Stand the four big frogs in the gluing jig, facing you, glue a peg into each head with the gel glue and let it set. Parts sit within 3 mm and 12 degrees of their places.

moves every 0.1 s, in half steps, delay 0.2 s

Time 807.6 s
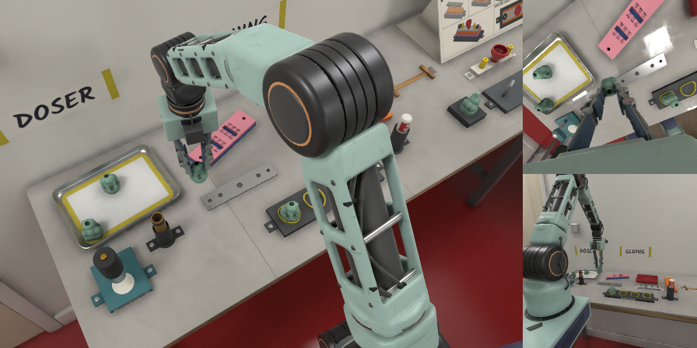C558 R473693382499600501595500530026e517576322

R600500490500490497500
R600500490500490497500
R602498491500490500500
R604500491500490500500
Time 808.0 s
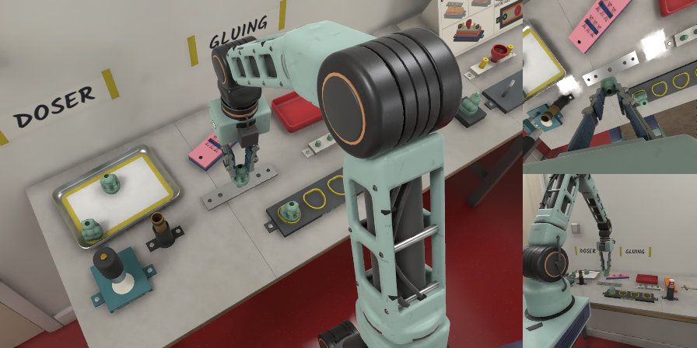C558 R496692380500600500593500538026e527570317

R602504491500490497500
R599512491500488497500
R587528492499490499500
R572540494500492500500
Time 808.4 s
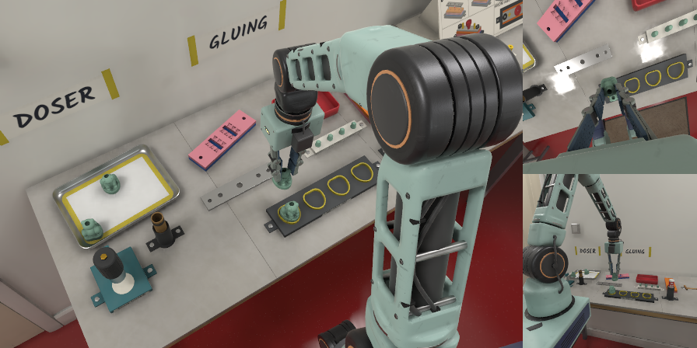C558 R518692377500600500589500545026e536566312

R545548496501494499500
R520546497501496499500
R506530500
hold
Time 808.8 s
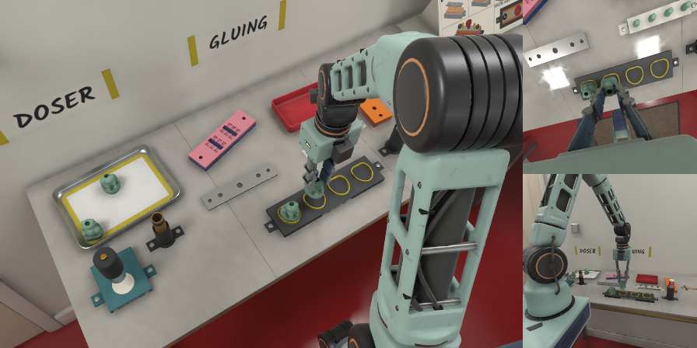C558 R534700376499600500586501551026e541567315

R500500500500498500500
hold
hold
hold
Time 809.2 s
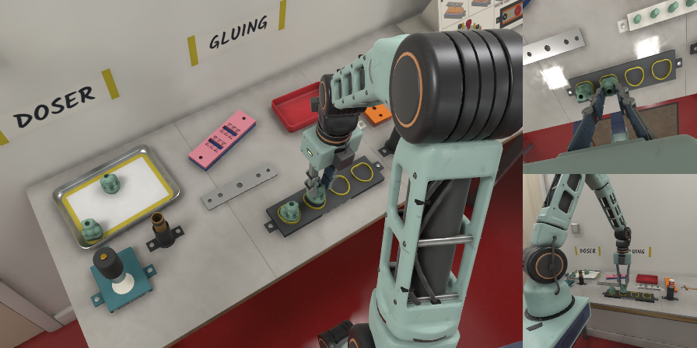C558 R534704376500600500585500552026e541569318

hold
R500508500
R500518500500502500500
R500520500
R500516500
